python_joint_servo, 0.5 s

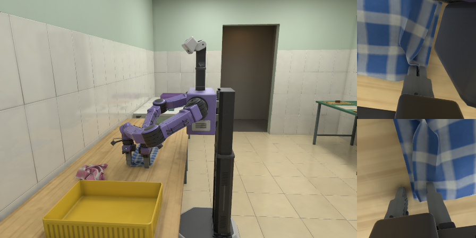R joints 81 -18 73 69 -66 -92 116, 365 180 13, 0 -6 -100, 1 -100 6, 31. L joints 66 46 97 102 -78 -100 -92, 479 174 22, 0 0 -100, -1 100 0, 2. Torso joints 733. Base. Camera 69 1448 616, 8 -97 -24, -100 -8 -1
right.servo_j([1.406, -0.321, 1.275, 1.202, -1.154, -1.605, 2.020])
right.gripper.move(0.031)
left.servo_j([1.149, 0.803, 1.686, 1.787, -1.360, -1.743, -1.608])
left.gripper.move(0.002)
torso.move(0.733)
base.move(0.000, 0.000, 0.000)

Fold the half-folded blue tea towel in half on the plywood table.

right.servo_j([1.403, -0.308, 1.266, 1.218, -1.165, -1.589, 2.019])
right.gripper.move(0.021)
left.servo_j([1.149, 0.803, 1.687, 1.784, -1.358, -1.743, -1.611])
left.gripper.move(0.000)
